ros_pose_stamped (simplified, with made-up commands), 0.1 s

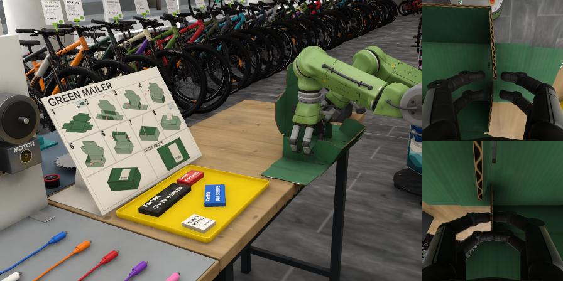R 557 -104 896, 58 -1 -81, 1 100 0, 0, tips 18 -8 129, 18 6 130, -18 5 129, -18 -5 130. L 510 122 874, 0 0 -100, 5 100 0, 24, tips 18 20 131, 18 -20 131, -18 -20 131, -18 20 131. Base. Camera 106 1263 1341, 50 -80 -34, -85 -52 -4
right_pose: {position: {x: 0.5566, y: -0.1041, z: 0.8961}, orientation: {x: 0.007, y: 0.952, z: -0.001, w: 0.305}}
right_gripper: {position: 0.0000}
right_thumb: {thumb_x: 0.0182, thumb_y: -0.0083, thumb_z: 0.1286}
right_index: {index_x: 0.0184, index_y: 0.0059, index_z: 0.1302}
right_middle: {middle_x: -0.0184, middle_y: 0.0050, middle_z: 0.1292}
right_ring: {ring_x: -0.0184, ring_y: -0.0051, ring_z: 0.1295}
left_pose: {position: {x: 0.5096, y: 0.1217, z: 0.8744}, orientation: {x: 0.023, y: 1.000, z: 0.000, w: 0.000}}
left_gripper: {position: 0.0236}
left_thumb: {thumb_x: 0.0184, thumb_y: 0.0199, thumb_z: 0.1308}
left_index: {index_x: 0.0184, index_y: -0.0197, index_z: 0.1307}
left_middle: {middle_x: -0.0184, middle_y: -0.0197, middle_z: 0.1307}
left_ring: {ring_x: -0.0184, ring_y: 0.0196, ring_z: 0.1307}
base: {forward: 0.0000, left: 0.0000, turn_left: 0.000}

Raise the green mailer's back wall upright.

right_pose: {position: {x: 0.5573, y: -0.1032, z: 0.8866}, orientation: {x: 0.004, y: 0.953, z: -0.001, w: 0.301}}
right_gripper: {position: 0.0004}
right_thumb: {thumb_x: 0.0183, thumb_y: 0.0047, thumb_z: 0.1206}
right_index: {index_x: 0.0184, index_y: -0.0151, index_z: 0.1142}
right_middle: {middle_x: -0.0184, middle_y: -0.0152, middle_z: 0.1147}
right_ring: {ring_x: -0.0184, ring_y: 0.0153, ring_z: 0.1148}
left_pose: {position: {x: 0.5102, y: 0.1220, z: 0.8737}, orientation: {x: 0.023, y: 1.000, z: 0.000, w: 0.001}}
left_gripper: {position: 0.0211}
left_thumb: {thumb_x: 0.0184, thumb_y: 0.0178, thumb_z: 0.1308}
left_index: {index_x: 0.0184, index_y: -0.0172, index_z: 0.1307}
left_middle: {middle_x: -0.0184, middle_y: -0.0171, middle_z: 0.1308}
left_ring: {ring_x: -0.0184, ring_y: 0.0170, ring_z: 0.1308}
base: {forward: -0.0002, left: 0.0000, turn_left: 0.000}
